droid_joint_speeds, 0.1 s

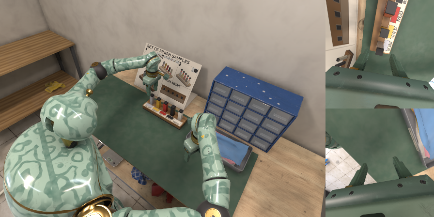R joints 115 35 -90 96 -118 121 110, 505 -162 162, -1 0 -100, 100 0 -1, 66. L joints 105 46 -81 80 -135 129 100, 570 308 138, 1 -1 -100, -93 -37 0, 54. Torso joints 275. Base. Camera 137 -433 884, 40 57 -72, 85 -53 5

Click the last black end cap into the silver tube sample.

[0.00, 0.00, 0.00, 0.01, 0.00, 0.00, 0.01, 0.40, 0.25, 0.11, -0.04, 0.23, 0.03, 0.26, -0.01, 0.47, 0.000, 0.000, 0.000, 0.00]
